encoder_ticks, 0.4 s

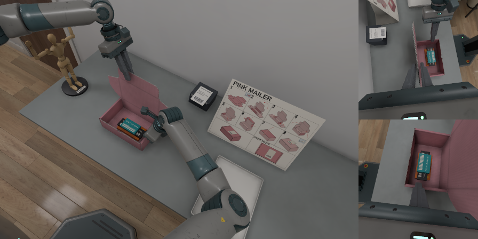R joints 53 27 -73 91 70 -67 -32, 593 -18 92, 1 42 -91, 100 -2 0, 0. L joints 79 31 -80 75 96 -80 -49, 710 141 272, -5 -34 -94, -100 2 4, 16. Torso joints 826. Base. Camera 239 -290 918, 51 19 -84, 48 -87 10
2651,2353,1217,3087,2844,1283,1688,0,2949,2401,1135,2897,3145,1139,1488,16,826,0,0,2048

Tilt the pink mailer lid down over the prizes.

2649,2351,1215,3081,2842,1284,1686,0,2947,2412,1135,2921,3131,1155,1496,0,826,0,0,2048
